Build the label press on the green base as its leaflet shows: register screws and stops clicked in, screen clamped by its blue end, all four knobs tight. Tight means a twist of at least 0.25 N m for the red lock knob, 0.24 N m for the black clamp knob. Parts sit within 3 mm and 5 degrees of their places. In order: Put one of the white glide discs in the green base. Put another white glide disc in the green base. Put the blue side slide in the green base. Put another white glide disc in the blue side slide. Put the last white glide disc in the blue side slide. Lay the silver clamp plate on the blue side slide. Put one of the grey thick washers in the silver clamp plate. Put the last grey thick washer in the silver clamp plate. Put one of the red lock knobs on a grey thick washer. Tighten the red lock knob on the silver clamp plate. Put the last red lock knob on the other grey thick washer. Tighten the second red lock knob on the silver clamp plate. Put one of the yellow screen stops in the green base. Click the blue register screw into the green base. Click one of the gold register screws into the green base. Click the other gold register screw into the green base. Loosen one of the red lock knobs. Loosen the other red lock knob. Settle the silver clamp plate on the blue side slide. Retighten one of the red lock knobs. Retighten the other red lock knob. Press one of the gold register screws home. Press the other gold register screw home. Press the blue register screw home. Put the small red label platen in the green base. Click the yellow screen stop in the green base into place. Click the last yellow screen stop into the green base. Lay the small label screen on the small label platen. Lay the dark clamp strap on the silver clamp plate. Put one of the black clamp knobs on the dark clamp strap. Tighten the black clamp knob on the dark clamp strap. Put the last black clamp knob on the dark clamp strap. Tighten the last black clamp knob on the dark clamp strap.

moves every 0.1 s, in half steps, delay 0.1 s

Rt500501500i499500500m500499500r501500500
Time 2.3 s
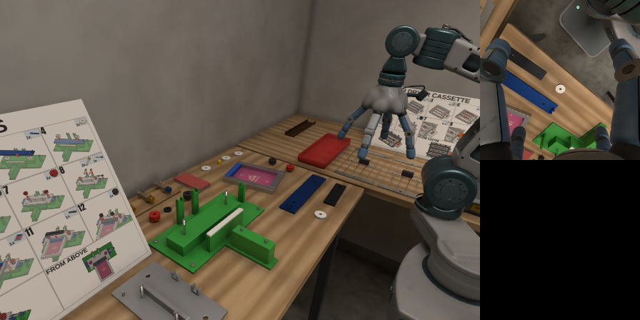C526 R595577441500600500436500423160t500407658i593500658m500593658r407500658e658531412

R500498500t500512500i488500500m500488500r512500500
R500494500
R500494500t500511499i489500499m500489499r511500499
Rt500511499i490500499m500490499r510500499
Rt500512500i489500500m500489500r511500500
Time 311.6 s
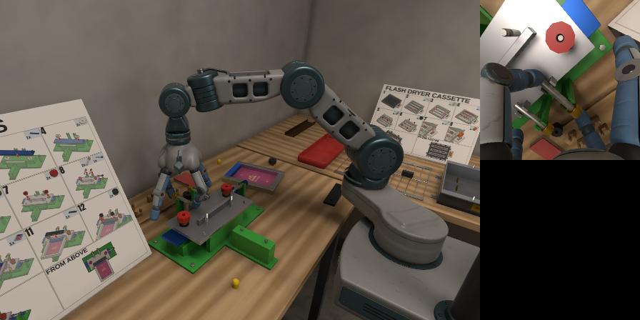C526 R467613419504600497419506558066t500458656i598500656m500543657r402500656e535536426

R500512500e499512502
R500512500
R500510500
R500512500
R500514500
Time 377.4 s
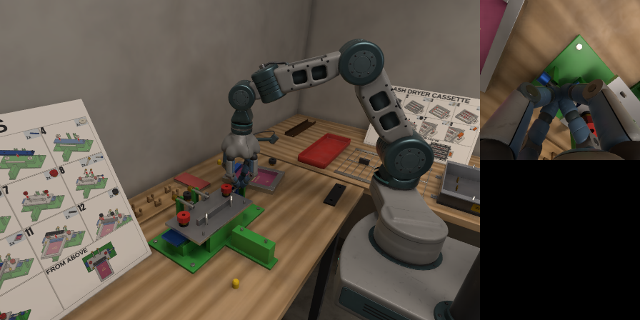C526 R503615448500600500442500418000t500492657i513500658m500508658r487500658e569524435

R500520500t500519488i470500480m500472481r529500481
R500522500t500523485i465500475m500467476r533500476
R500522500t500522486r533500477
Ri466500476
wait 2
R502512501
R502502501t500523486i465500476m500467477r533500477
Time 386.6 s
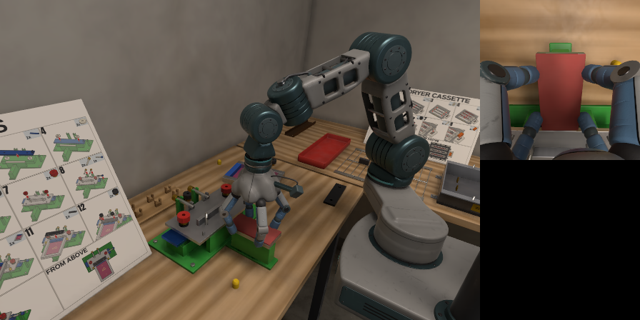C526 R512616396501600499401501483080t500451657i551500657m500550657r450500657e573519418

R502508501
R500508500
R500506500
hold
hold
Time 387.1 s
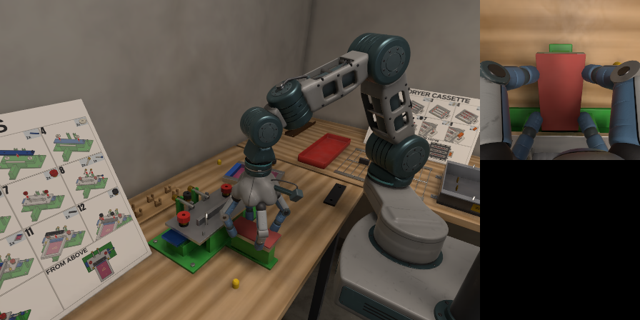C526 R513618396501600499401501483080t500451657i551500657m500550657r450500657e572519418

hold
R500500500
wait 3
R500500500t500510498i484501497m501484497r516501497
Rt500499500i499500500m500499500r499500500
R500498500t500498500i502500500m500502500r498500500
Rt500496500i504500500m500504500r496500500
Rt500493500i507500500m500507500r493500500
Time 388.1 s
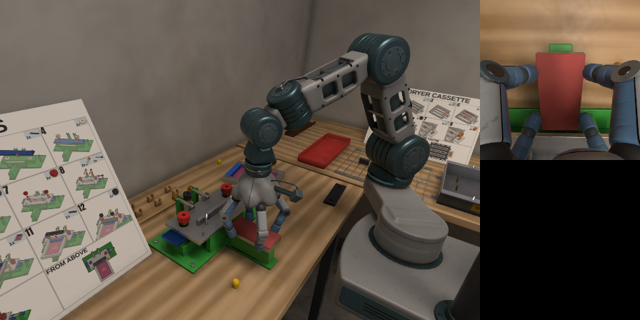C526 R513618396501600499401501483084t500449657i553500658m500552657r448500657e572519418

Rt500492500i507500500m500507500r493500500
Rt500495500i504500500m500504500r495500500
Rt500499500i501500500m500501500r499500500
Ri499500500
hold
R500490500
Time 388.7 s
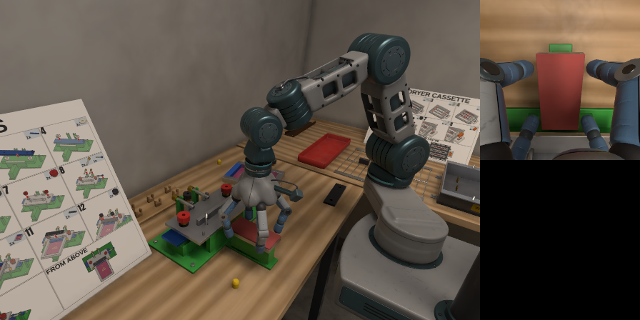C526 R513618396501600499401501483099t500441657i559500658m500559657r441500657e572519418

R498472499
R492460483
R483458456
R471476427502502501500t500512500i488500500m500488500r512500500
R463504410
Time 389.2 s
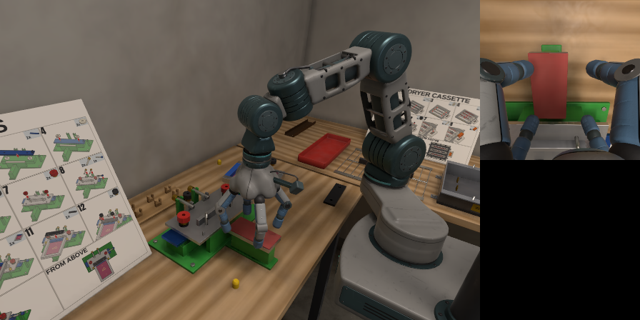C526 R510610390501600499401501483098t500442657i558500658m500558657r442500657e572518417

R463532410502502501500t500512500i488500500m500488500r512500500
R470552426t500511500i488500500m500488500r512500500
R481558452499502502500t500511500i487500500m500488500r512500500e467534467
R492554478t500511500i487500500m500488500r512500500e481526481
R498538496t500511500i487500500m500488500r512500500
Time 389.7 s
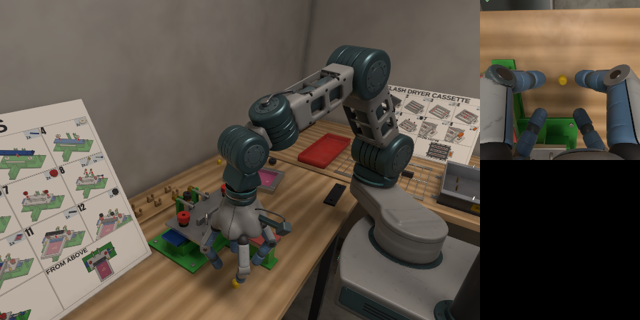C526 R503620371501600501401501485058t500462657i538500658m500539658r461500657e559525406

R499518502t500511500i489500500m500488500r511500500
Rt500504499i491500497m500492498r508500498
Rt500503500i496500500m500496500r504500500
Rt500505498i491500497m500492497r508500497
Rt500502501i500500501m500499501r501500501
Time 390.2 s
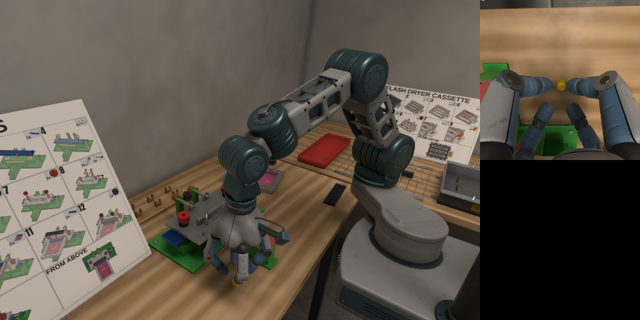C526 R503624371500600500401500485034t500473657i525500657m500526657r474500657e557527405

Rt500504498i492500497m500492497r508500497
Rt500498501i503500501m500502501r497500501
Ri504500501m500503501r497500501
Rt500498502
Ri503500501
hold
R500508500
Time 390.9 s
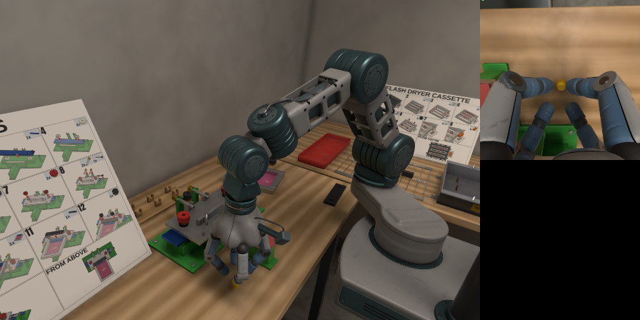C526 R503624371500600500401500485032t500474658i525500657m500525657r475500657e557527405

R500522500
R498530499
R498530499
R500524500
R502518501
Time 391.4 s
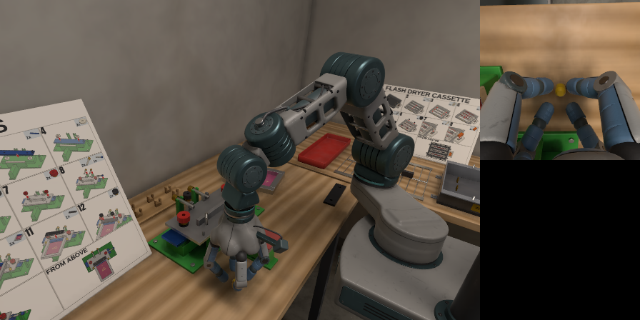C526 R503629371500600500401500485032t500475658i525500657m500525657r475500657e555529404

R500514500
R500508500
R500504500
hold
hold
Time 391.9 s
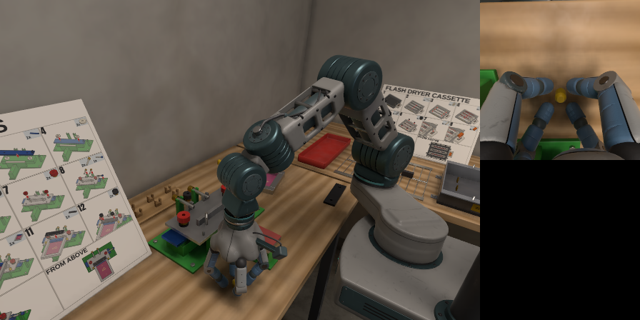C526 R503633371500600500401500485032t500475658i525500657m500525657r475500657e555530403

Rt500506499i496500500m500496500r504500500
hold
Rt500505500i496500500m500496500
Rt500504500i496500500m500496500r504500500
Rt500504500i496500500m500496500
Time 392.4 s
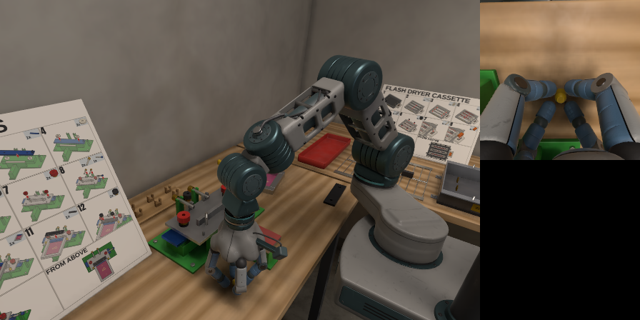C526 R503633371500600500401500485022t500481657i521500657m500521657r478500657e555530403

Rt500505500i496500500m500496500r504500500
Rt500504500i496500500m500496500r504500500
Rt500504500i495500500m500496500r504500500
Rt500499500i500500501m500501500r504500500
Ri501500500r504500501
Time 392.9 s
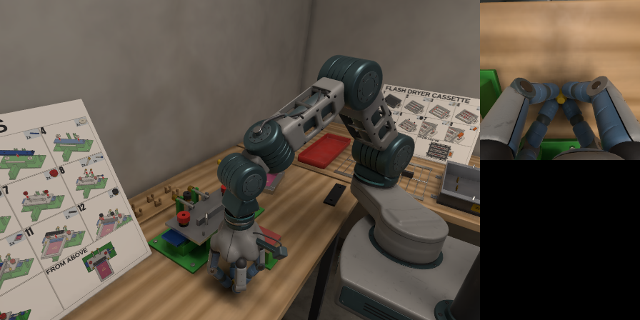C526 R503633371500600500401500485013t500486658i517500658m500518658r484500657e555530403

Rt500503499i496500498m500496498r501500499
Rt500508497i489500495m500489496r507500496
Ri488500495m500489496r508500495
Rt500508496i488500494m500488494r510500494
Ri488500494m500487494
hold
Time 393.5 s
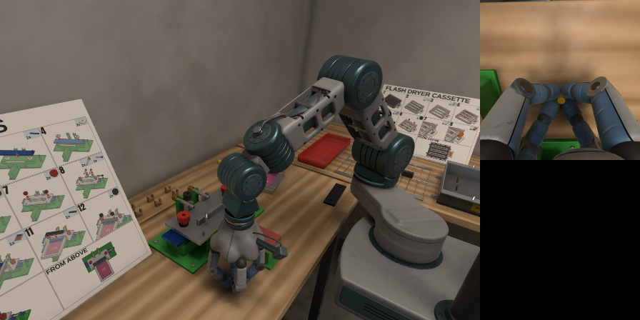C526 R503633371500600500401500485011t500487657i516500658m500517658r486500657e555530403

hold
hold
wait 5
R494480506500502500500i487500494m499487493r509500496
R486458515500510500500
R473444530500536500500
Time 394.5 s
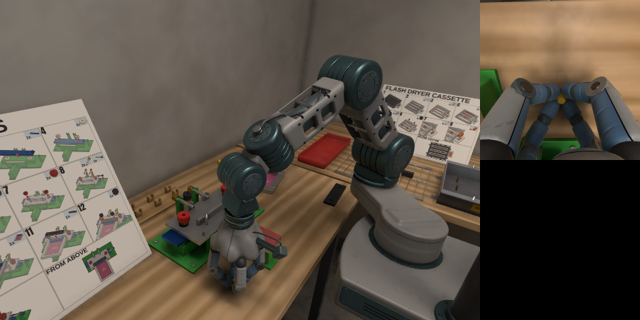C526 R502631371500600500401500486011t500487657i516500658m500517658r486500656e555529404

R463440543500562500500
R458444547500578500500t500508496i487500493m499486493
R459448545500582500500t500510495i485500492m499484492r511500494e491500521
R458450547501582498500i484500491m499483491r513500494e490508520
R457450548501576498500t500511494i483500491m499482490r513500493
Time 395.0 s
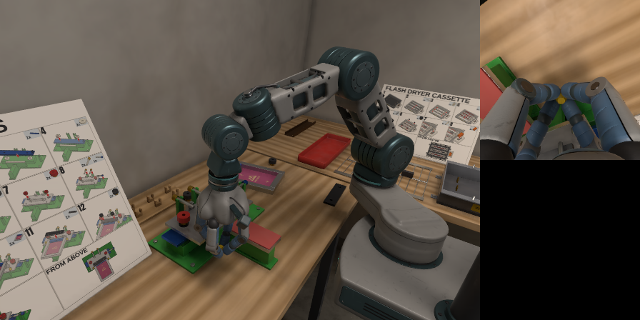C526 R493616381500600500408500540011t500487657i515500658m500516657r486500657e554526410

R460456543502552501500m499482490
R468464534502526501500m499482490
R484480518500510500500t500509496i485500493m499484492r510500495
R493494507t500507496i488500494m499487493r508500496
Rm499486493
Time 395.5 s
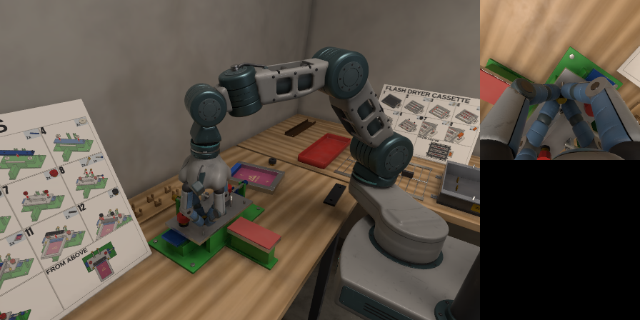C526 R484606391500600500432500573010t500487657i515500658m500516657r486500657e551527414

Rm499486493
Rm498486493
R499510497m498486493
R498518496m498486493r508500496
R497522498m498486493
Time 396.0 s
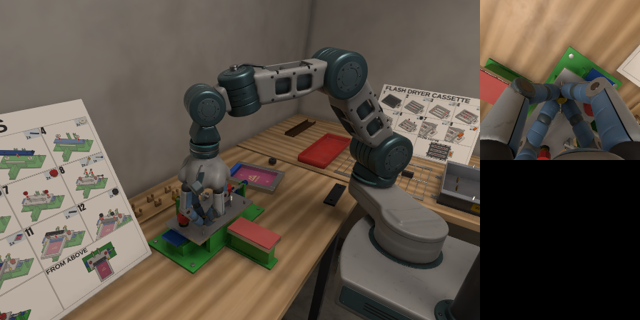C526 R484607391500600500432500573011t500487657i516500658m500516657r486500657e550527414

R498518499m498486493
R500512500m498486493
R500508500m498486493
Rm498486493
R500502500m498486493
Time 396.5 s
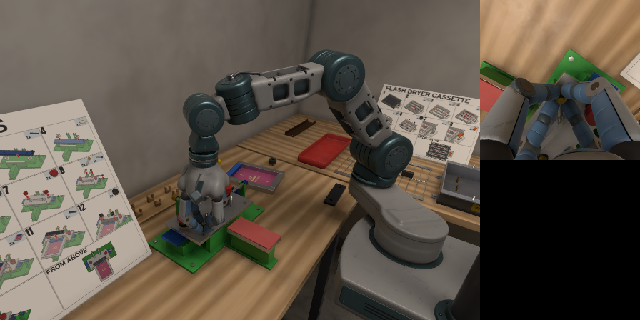C526 R483611390500600500432500573011t500487657i516500658m500516657r486500657e549528413

Rm498486493
Rm498486493
Rm498486493r507500497
R500502500m498486493
R500506500m498486492
R500510500m498486492
